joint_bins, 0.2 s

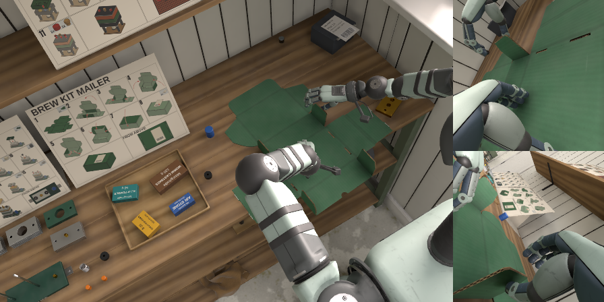R joints 97 33 26 72 -39 -11 -81, 637 -157 921, 41 35 -84, 43 73 52, 42, tips 13 14 104, 18 68 105, 4 68 105, -10 69 102. L joints 105 2 44 96 24 23 -33, 507 -39 864, 2 0 -100, -84 55 -2, 81, tips 13 9 103, 17 -88 104, 3 -89 105, -10 -89 102. Torso joints 772. Base. Camera 4 366 2030, 50 -15 -85, -48 -87 -13

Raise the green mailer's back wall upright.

127 120 124 107 128 97 129 118 128 135 128 128 125 128 128 127 128 128 124 128 122 127 125 121 122 126 123 254 128 128 128 128 128 128 128 128 128 128 128 128 128 128 128 128
